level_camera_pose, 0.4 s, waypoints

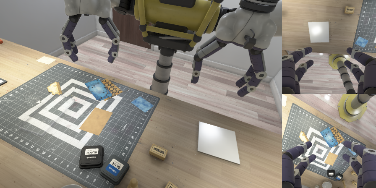R -166 332 613, -1 100 0, 99 1 10, 125, tips 29 -80 235, 29 70 235, -29 70 235, -29 -69 235. L 314 324 477, 0 100 0, -94 0 34, 136, tips 29 82 235, 29 -79 235, -29 -79 235, -29 79 235. Camera 537, 6 66 75, 100 -9 0
R458583403499600500599501510125t500500500i500500500m500500500r500500500 L579581369500600500406500534136t500500500i500500500m500500500r500500500

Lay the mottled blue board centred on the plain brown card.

R472592399500600500596500527092t500517500i500481500m500481500r500519500 L584581369500600500406500534127t500495500i500501500m500501500r500499500
